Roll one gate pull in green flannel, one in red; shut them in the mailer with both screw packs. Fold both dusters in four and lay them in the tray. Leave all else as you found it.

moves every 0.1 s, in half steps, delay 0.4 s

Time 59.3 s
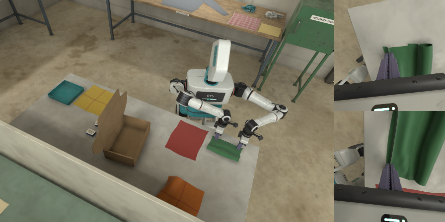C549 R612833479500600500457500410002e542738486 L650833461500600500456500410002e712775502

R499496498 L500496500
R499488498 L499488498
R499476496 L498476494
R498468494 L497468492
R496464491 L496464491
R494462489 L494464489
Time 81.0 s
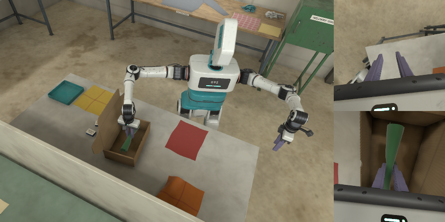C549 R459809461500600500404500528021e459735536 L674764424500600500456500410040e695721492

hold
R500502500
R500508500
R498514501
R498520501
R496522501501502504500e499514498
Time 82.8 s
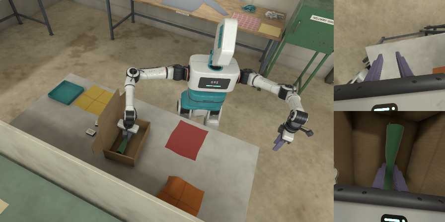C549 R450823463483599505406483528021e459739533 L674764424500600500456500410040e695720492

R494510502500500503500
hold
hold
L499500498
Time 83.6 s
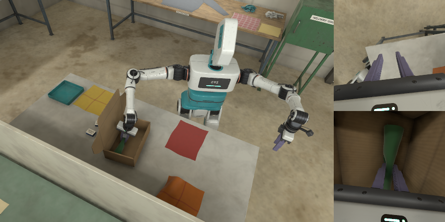C549 R446827464476597506407475528021e459740532 L674764424500600500456500410040e695720492

R500498503
hold
R502498499
R502496499
R503490500
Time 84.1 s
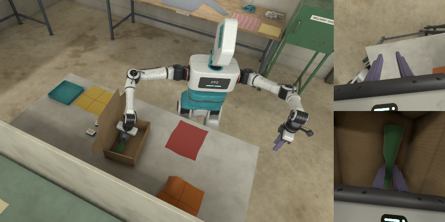C549 R446827465477597507407476527040e459740532 L674764424500600500456500410040e695720492

R504484499
R506474498
R508464497
R507462500
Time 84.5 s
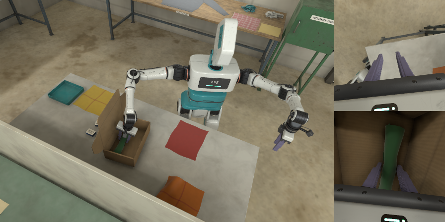C549 R446827464477597507407476527048e460740532 L674764424500600500456500410040e695720492

R506462498
R510452497
R516440495
R525436496500498497500
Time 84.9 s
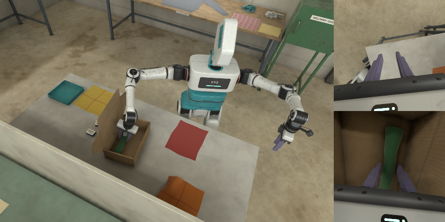C549 R447821464477597507407476528048e459739533 L674764424500600500456500410040e695720492

R535440496500494493500
R551446501497492490500
R566450505496490485500
R576458508498488484500
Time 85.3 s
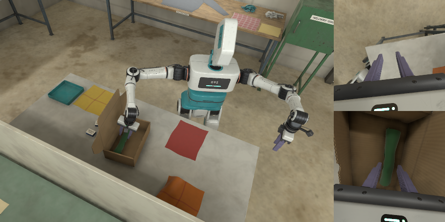C549 R449811463477597507407476528048e459738534 L674764424500600500456500410040e695720492

R579468508499488486500
R578480504499480488500
R576490500501472492500
R574494499501466494500
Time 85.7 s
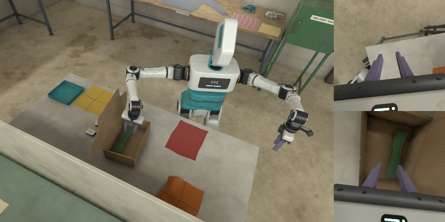C549 R460798464484599503404484522048e459736535 L674764424500600500456500410040e695720492

R575494496502464496500
R576496495502464496500
R578498494502464496500e513480468
R580496492501464494500e516476465
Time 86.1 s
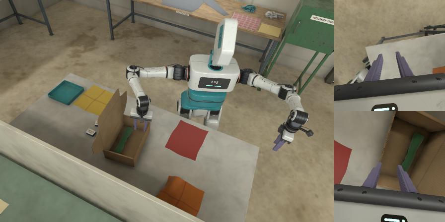C549 R479793465492600501400492504048e459735534 L674764424500600500456500410040e695720492

R580496492501464494500
R580498492501464494500
R578498491501464494500
R578498491502464496500
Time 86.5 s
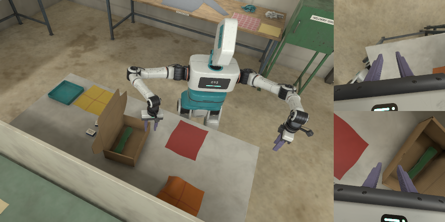C549 R496792463494600500403494476048e462731527 L674764424500600500456500410040e695720492

R578498494502464496500
R576500495502464496500
R574500494500464497500e530482460
R572502496500464497500e533482460
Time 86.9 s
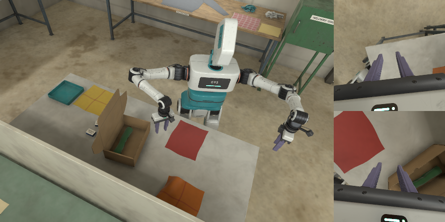C549 R511792462497600499411497454048e465728520 L674764424500600500456500410040e695720492

R572502496500464497500e535486461
R571504494499464498500
R571504494499464498500
R570506497500464500500
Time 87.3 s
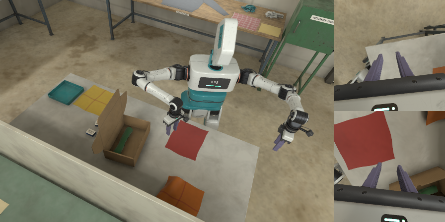C549 R530791460499600500430499429048e474724508 L674764424500600500456500410040e695720492

R570506497500464500500
R569508495499464498500
R569508495499464498500
R568510497500464500500e553496465
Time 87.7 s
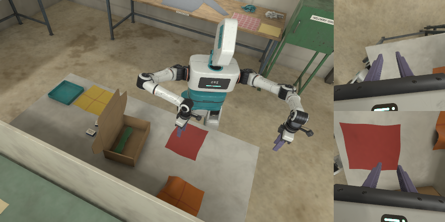C549 R544792460500600500449500414048e481722501 L674764424500600500456500410040e695720492

R568508497500464500500e553498467
R565510496502468499500e551502471
R558510497500470497500
R543508497499476498500
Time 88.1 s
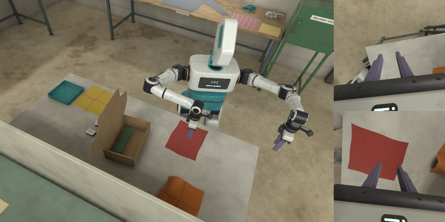C549 R561794459499600500478500403048e495722490 L674764424500600500456500410040e695720492

R529504498499484498500
R514502499500492500500
hold
R500500500
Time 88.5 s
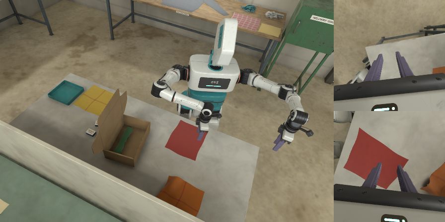C549 R574796458500600500502500400048e505722484 L674764423500600500456500410040e695720492

hold
R500500500 B500500499
B500500492
B500500480
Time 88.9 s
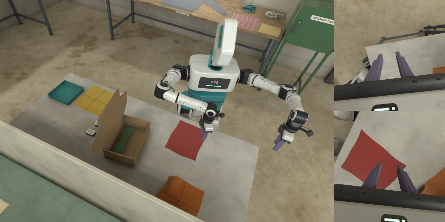C549 R577797458499600500507500400048e507723484 L674764424500600500456500410040e695720492

B500500465
R497500500 L496500498 B500500452
B500500441
L497500500 B500500434
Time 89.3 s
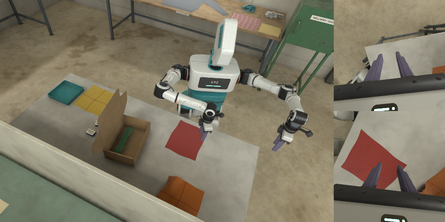C549 R575797458499600500505500400048e506723484 L672764422500600500455500411040e695720491

R498500501 B500500429
B500500428
B500500430
B500500435
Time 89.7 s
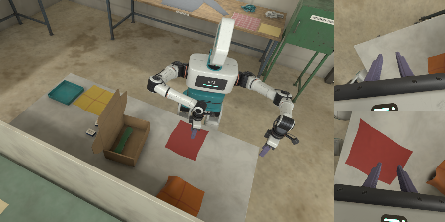C549 R556797463500600500487500401048e492723503 L644764410500600500440500420040e678720473

B500500444
B500500455
B500500467
R502500499 L503500500 B500500482
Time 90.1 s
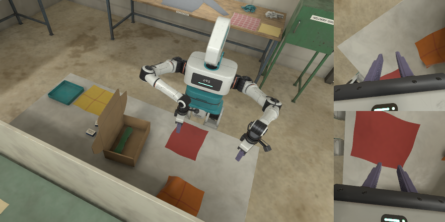C549 R535797474500600500467500406048e481723526 L610764403500600500424500435040e657720458

hold
R503500498 L504500499
hold
hold
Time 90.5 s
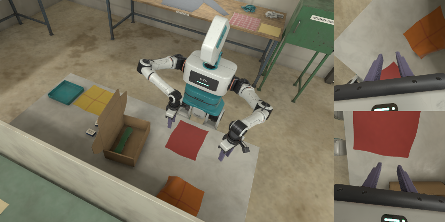C549 R526797481500600500457500410048e478723537 L593764403500600500418500443040e646720452

hold
L496508495499504498503
L493518490497510500500
L489530486494518499500
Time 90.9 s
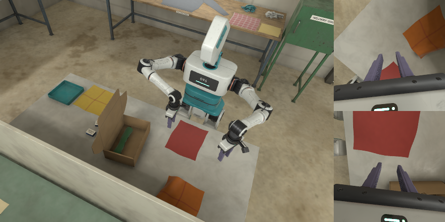C549 R526797480500600500457500410048e478723537 L594764403500600500418500443040e646720452

L486538481494524499500
L483546478492526499503
L479550476492528499500
L480552477492528499500
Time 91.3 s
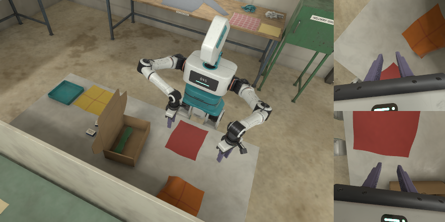C549 R526797480500600500457500410048e478723537 L593767401500600498415499448040e645721451

L479552476492528499500
L479552476492530499500
L480554477492528499500
L480554477490528500500
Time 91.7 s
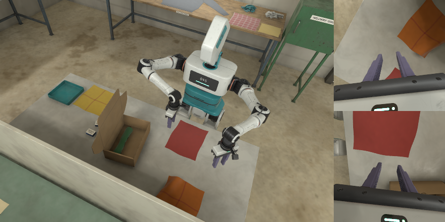C549 R526797480500600500457500410048e478723537 L589777396501600493406498466043e644725450

L479554476490530500500
L479554476492528499500
L479556476492528499500
L479556478492530499500
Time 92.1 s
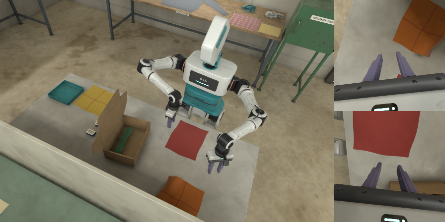C549 R526797480500600500457500410048e478723537 L584790391499599486401498490043e641732449

L479556478490528500500
L479556478490526500500
L479558478493524500500
L479560478494522502500
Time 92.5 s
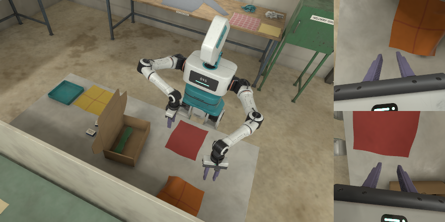C549 R526797480500600500457500410048e478723537 L580801386497598481400499510043e639736448

L479560478494518502500
L478558481494516502500
L480552483496516501500
L485540486497512502500
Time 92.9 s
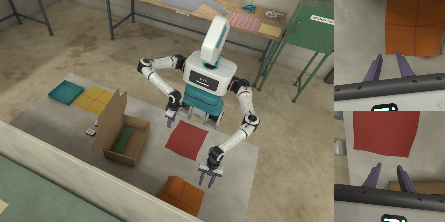C549 R526797480500600500457500410048e478723537 L575815381492597476405500531043e635745448

L490528490497508502500
L496514495
L499504498
hold
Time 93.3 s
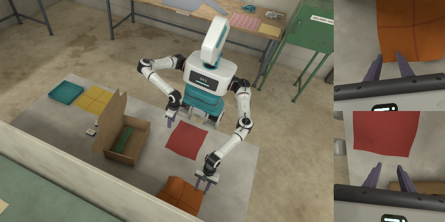C549 R526797480500600500457500410048e478723537 L571826377489596475409500541043e630750449

L500500500
L500502500
L498510501
L496518501
L497518500
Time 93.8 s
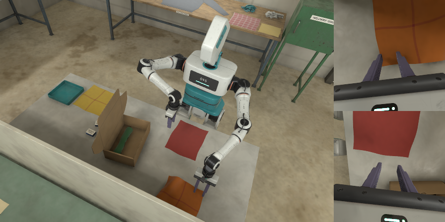C549 R526797480500600500457500410048e478723537 L570828377487596474410500543043e628752449

L498512501
L500506500
L500502500500500500497
L500502500500500500496
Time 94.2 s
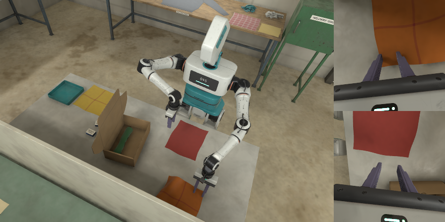C549 R526797480500600500457500410048e478723537 L569831377487596474410500543043e628753450

L500502500500500500509
hold
hold
hold
hold
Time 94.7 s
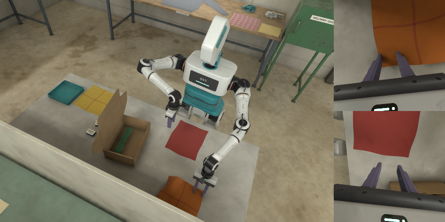C549 R526797480500600500457500410048e478723537 L569832377488596473410500543043e627754450

hold
L502502499500500500494
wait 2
L500502500
L500502500500500500494
hold
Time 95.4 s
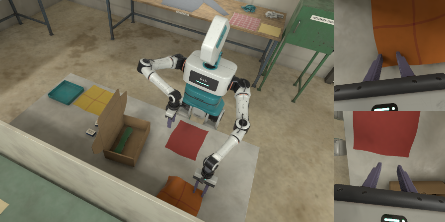C549 R526797480500600500457500410048e478723537 L570832377487596473410500543042e627754450

L500502500500500500494
hold
L500502500500500500494
hold
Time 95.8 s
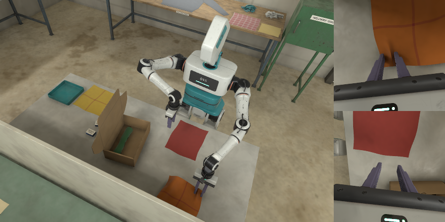C549 R526797480500600500457500410048e478723537 L570832377488596473410500543030e627754450

L500502500500500500494
hold
L500502500500500500496
hold
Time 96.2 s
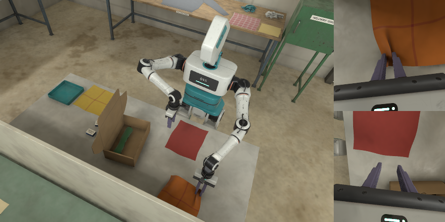C549 R526797480500600500457500410048e478723537 L570832377488596473410500543018e627754450

L500502500500500500497
hold
L497502500500500500497
hold
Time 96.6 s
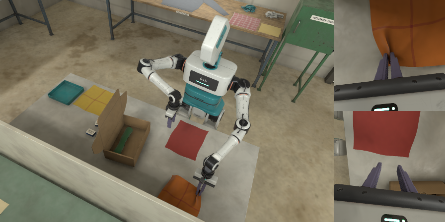C549 R526797480500600500457500410048e478723537 L570832377488596473410500543008e628754450

hold
L500502500501500502504
hold
hold
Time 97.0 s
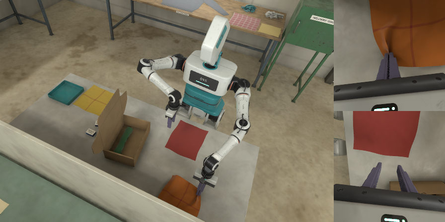C549 R526797480500600500457500410048e478723537 L570832377488596473410500543002e627754450

hold
hold
hold
L505498504
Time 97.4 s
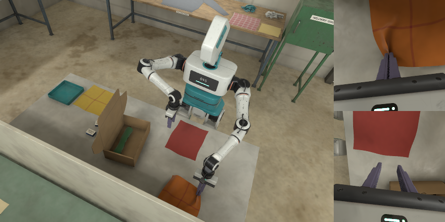C549 R526797480500600500457500410048e478723537 L570832377487596474410500543003e628754450

L513496508
L521490512
L529486515
L534490519
L537498522
L537500522
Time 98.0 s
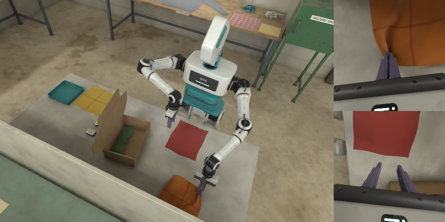C549 R526797480500600500457500410048e478723537 L571831378487596473410500543003e630754449

L537498522
L537498522
L538500521502500499500
L538500521
